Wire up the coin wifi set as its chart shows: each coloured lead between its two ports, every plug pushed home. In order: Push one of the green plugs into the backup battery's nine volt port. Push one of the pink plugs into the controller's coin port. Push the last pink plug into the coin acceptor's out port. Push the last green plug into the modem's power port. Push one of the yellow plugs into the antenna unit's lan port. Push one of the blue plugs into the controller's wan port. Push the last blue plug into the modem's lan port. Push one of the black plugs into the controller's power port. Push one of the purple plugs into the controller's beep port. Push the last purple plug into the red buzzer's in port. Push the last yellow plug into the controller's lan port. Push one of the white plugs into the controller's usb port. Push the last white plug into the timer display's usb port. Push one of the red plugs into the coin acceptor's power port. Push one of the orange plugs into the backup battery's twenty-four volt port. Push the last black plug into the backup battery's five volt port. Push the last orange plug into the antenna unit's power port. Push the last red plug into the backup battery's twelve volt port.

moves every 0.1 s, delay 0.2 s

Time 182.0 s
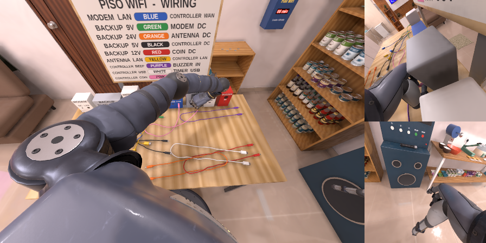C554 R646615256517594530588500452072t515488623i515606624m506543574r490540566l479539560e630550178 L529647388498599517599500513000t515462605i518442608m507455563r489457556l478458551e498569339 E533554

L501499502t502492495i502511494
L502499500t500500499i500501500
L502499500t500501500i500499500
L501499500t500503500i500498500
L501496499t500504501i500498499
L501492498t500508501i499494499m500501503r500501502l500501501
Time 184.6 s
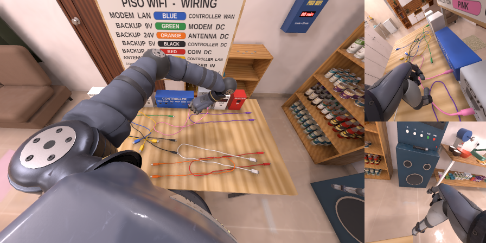C554 R646615256516594530588500452072t515488623i515606624m506543574r490540566l479539560e630550177 L526631365498599517599500513012t518472607i517434608m506457574r490460566l479461559e482554347 E533554

B500500565
B500500555
B500500542
B500500526
R501500498 L501499499
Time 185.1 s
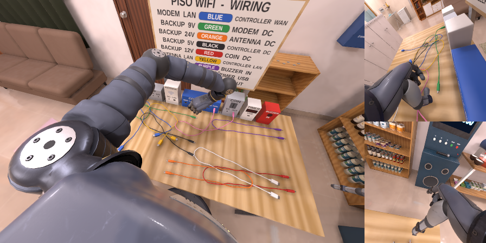C554 R646615256516594530588500452072t515488623i515606624m506543574r490540566l479539560e629550175 L526631365498599517599500512012t518472607i517434608m506457574r490460566l479461559e484554347 E533554

R501500497 L502499498
hold
hold
hold
hold
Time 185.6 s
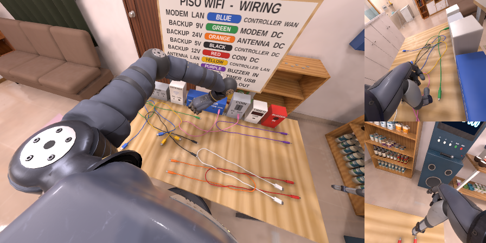C554 R646615256516594530588500452072t515488623i515606624m506543574r490540566l479539560e629550178 L526631365498599517599500512012t518472607i517434608m506457574r490460566l479461559e482554347 E533554

E488500
E464500
E436500
E422500
E431500
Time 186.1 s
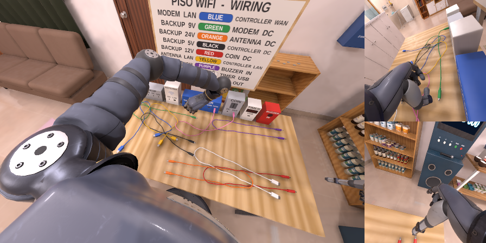C554 R642615272513594532593500462072t515488623i515606624m506543574r490540566l479539560e635550193 L510631367496599516597500524012t518472607i517434608m506457574r490460566l479461559e469554344 E527554

hold
hold
hold
hold
hold
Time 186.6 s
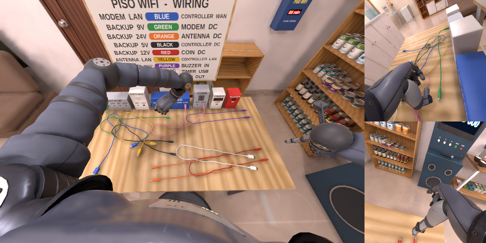C554 R629615304505594534599500485072t515488623i515606624m506543574r490540566l479539560e641550225 L478631365492599515589500546012t518472607i517434608m506457574r490460566l479461559e443554333 E513554

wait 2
L500500500500503500500
L499501500500506500500
L498502500500511500500
L498503501500515500500
L498504501500518500500
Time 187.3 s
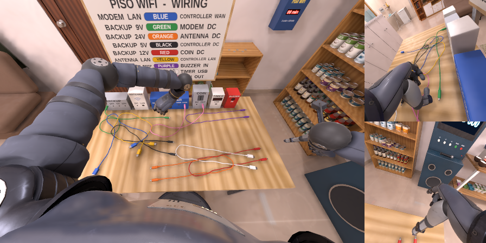C554 R628615304505594534599500486072t515488623i515606624m506543574r490540566l479539560e641550225 L478631365493599515591500541012t518472607i517434608m506457574r490460566l479461559e443554333 E513554

L497504501500519500500
L497504501500520500500
L497504501500519500500
L498504501500519500500
L497504501500519500500
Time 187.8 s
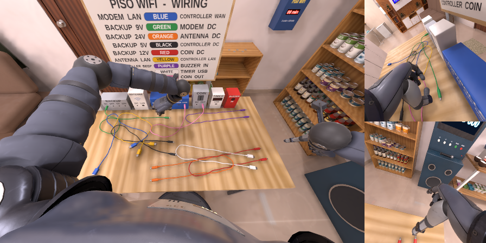C554 R628615304505594534599500486072t515488623i515606624m506543574r490540566l479539560e641550225 L477634365499599517600500508012t518472607i517434608m506457574r490460566l479461559e439552332 E513554

L497504501500519500500
L497504501500519500500
L498504501500520500500
L498504501500520500500
L497504501500519500500
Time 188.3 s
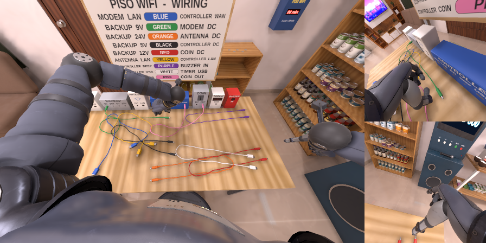C554 R628615304505594534599500486072t515488623i515606624m506543574r490540566l479539560e641550225 L476636366504599516596500473012t518472607i517434608m506457574r490460566l479461559e433550331 E513554

L497504501501519499500
L497504501501519499500
L497505501500519500500
L498505502500519500500e482504494
L498504502500519500500e480506493
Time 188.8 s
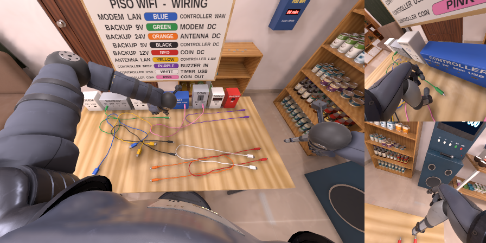C554 R628615304505594534599500486072t515488623i515606624m506543574r490540566l479539560e641550225 L475638367510599514580500441012t518472607i517434608m506457574r490460566l479461559e426548330 E513554

L497504501500519500500
L497504501500519500500
L498504501500519500500
L498504501500519499500e478506490
L497504502500519499500e477507489
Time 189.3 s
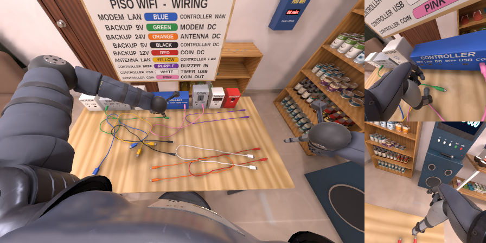C554 R628615304505594534599500486072t515488623i515606624m506543574r490540566l479539560e641550225 L474641367514599509555500416012t518472607i517434608m506457574r490460566l479461559e417549326 E513554

L497505502500520500500e479508488
L498503502501520500500e481509488
L498504501500519500500
L498504501500518499500e486506490
L498504501500517499500e485508489
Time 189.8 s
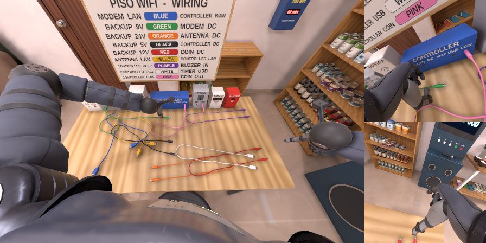C554 R628615304505594534599500486072t515488623i515606624m506543574r490540566l479539560e641550225 L473643368516599504521500402012t518472607i517434608m506457574r490460566l479461559e406552321 E513554

L498503501500513500500e488508491
L498501501500508500500
L500501500500504499500
hold
hold
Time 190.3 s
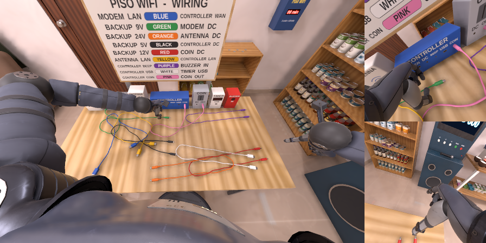C554 R628615304505594534599500486072t515488623i515606624m506543574r490540566l479539560e641550225 L472644368517599499498500400012t518472607i517434608m506457574r490460566l479461559e400554317 E513554

hold
hold
hold
L499500500
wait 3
L505507500500501500500
L510514501500503501500
L513519502500504501500
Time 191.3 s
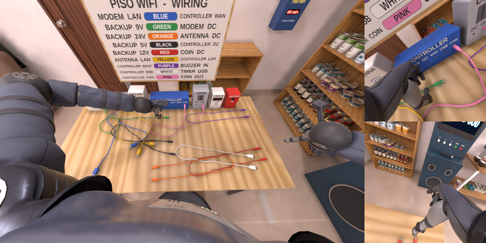C554 R628615304505594534599500486072t515488623i515606624m506543574r490540566l479539560e641550225 L472644369517599499498500400012t518472607i517434608m506457574r490460566l479461559e400555317 E513554

L513520502500504500500
L508519501
L502515500
L500511500
L500509500501500500500
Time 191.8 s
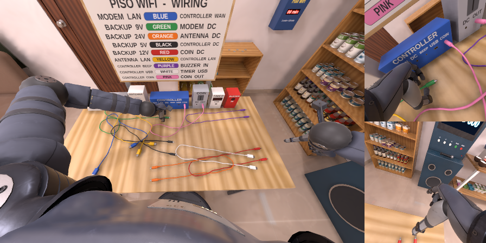C554 R628615304505594534599500486072t515488623i515606624m506543574r490540566l479539560e640550225 L477653369516599498492499400012t518472607i517434608m506457574r490460566l479461559e405560320 E513554

hold
hold
L499503500i500501500
Lt500500501
Lt500496501i500504501
Li501505500
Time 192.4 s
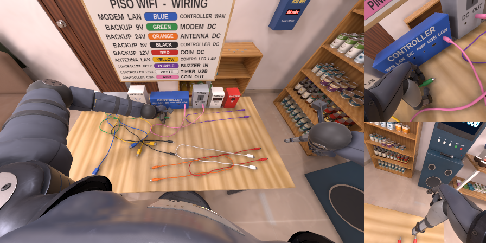C554 R628615304505594534599500486072t515488623i515606624m506543574r490540566l479539560e641550226 L477657369517599499492500400011t518472606i517434608m506457574r490460566l479461559e406563320 E513554

Lt500496500i501505500
Lt500497500i501505500
Li500505500
Li500505500
Lt500497500i500505500
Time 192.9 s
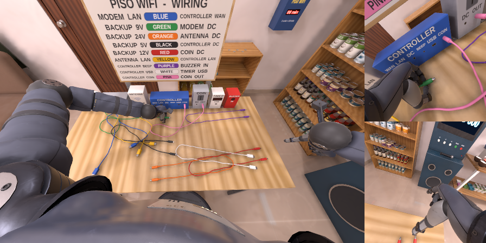C554 R628615304505594534599500486072t515488623i515606624m506543574r490540566l479539560e641550226 L477657369517599499492500400004t518468606i519440608m506457574r490460566l479461559e406563320 E513554

Lt500501500i500501500
Lt500497498i500503498m500500499r500500499l500499499
Lt501495498i501505497m500500497r500500497l500500497
Lt501493498i501506497l501500497
Li501507497m500500497r500500497l501500497
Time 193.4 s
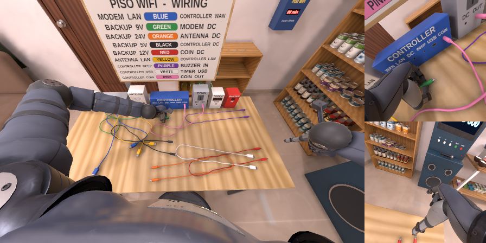C554 R628615304505594534599500486072t515488623i515606624m506543574r490540566l479539560e641550225 L477657369517599499492501400001t518466605i519444607m506457573r490460565l479461559e406563320 E513554

Lt500493497m500500497r500500497l501499497
Lm500500497
Lm500500497r500500497l500500498
Lm500500497r500499497l500500498
Lt501492497i502508496m500500497
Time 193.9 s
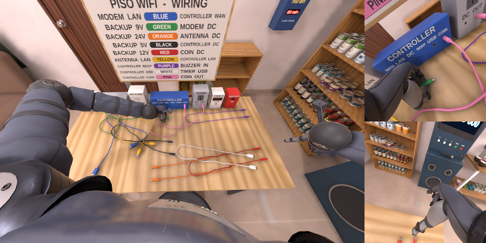C554 R628615304505594534599500486072t515488623i515606624m506543574r490540566l479539560e641550225 L477657369517599499492501400000t518465605i519444607m506457568r490460560l479460554e406563320 E513554

L499498500t501490496i502510495m500500497r500499498l500499498
L499493500m500499498
L498483500500499500500t501491496i501510496m500499498r500499499l500499499
L496473499500498500500t501495498i501506498l500499499
L490465498500496500500t501496498m500499499r499499499
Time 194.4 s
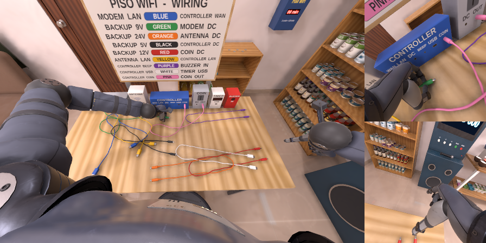C554 R628615304505594534599500486072t515488623i515606624m506543574r490540566l479539560e641550225 L477655369516599499492500400000t517465606i519444607m506456564r490459557l479459552e406562320 E513554

L483462498500494499500i501505497r499499499
L474467497500490499500t501495497i501506496r500499499e476480483
L466476495499487499500t501493497i501507496
L459487494499484499500t501492496i501508495r500499500
L454495494500482499500t501491496i501509495
